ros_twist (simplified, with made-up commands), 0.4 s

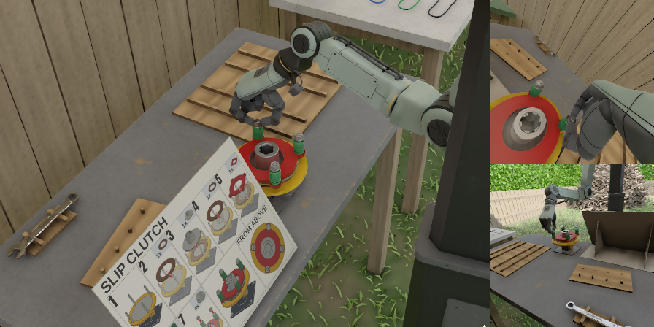R 226 553 141, -1 0 -100, -9 100 0, 6, tips 22 37 129, 24 71 131, 8 53 76, -13 50 69. Base. Camera -866 82 1149, 66 31 -69, 37 -93 -6

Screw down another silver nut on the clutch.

twist: {linear: {x: 0.003, y: -0.006, z: 0.000}, angular: {x: -0.01, y: 0.01, z: -1.13}}
gripper: {position: 0.000}
thumb: {thumb_x: 0.000, thumb_y: 0.000, thumb_z: 0.000}
index: {index_x: 0.000, index_y: 0.000, index_z: 0.000}
middle: {middle_x: 0.000, middle_y: 0.000, middle_z: 0.000}
ring: {ring_x: -0.003, ring_y: 0.002, ring_z: -0.004}
cmd_vel: {linear: {x: 0.000, y: 0.000}, angular: {z: 0.000}}
